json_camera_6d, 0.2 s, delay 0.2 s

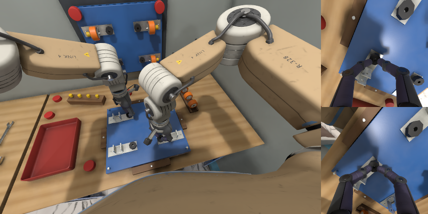R -1 128 504, 0 58 81, -84 -45 32, 11, tips 0 -15 146, 0 13 146. L -161 28 577, -1 58 82, 72 57 -40, 12, tips 0 15 146, 0 -13 146. Base. Camera 547, 0 -58 -81
{"right": {"position": [-0.001, 0.128, 0.504], "rotation": [-0.549, 0.680, -0.486, -0.836, -0.445, 0.321], "gripper": 0.011, "thumb": [0.000, -0.015, 0.146], "index": [0.000, 0.013, 0.146]}, "left": {"position": [-0.161, 0.028, 0.577], "rotation": [0.697, -0.583, 0.419, 0.717, 0.572, -0.397], "gripper": 0.012, "thumb": [0.000, 0.015, 0.146], "index": [0.000, -0.013, 0.146]}, "base": [0.000, 0.000, 0.000]}

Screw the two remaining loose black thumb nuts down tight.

{"right": {"position": [-0.001, 0.132, 0.508], "rotation": [-0.554, 0.676, -0.487, -0.833, -0.450, 0.323], "gripper": 0.015, "thumb": [0.000, -0.016, 0.147], "index": [0.000, 0.016, 0.148]}, "left": {"position": [-0.160, 0.031, 0.580], "rotation": [0.702, -0.574, 0.421, 0.712, 0.572, -0.408], "gripper": 0.014, "thumb": [0.000, 0.010, 0.144], "index": [0.000, -0.020, 0.149]}, "base": [0.000, 0.000, 0.000]}
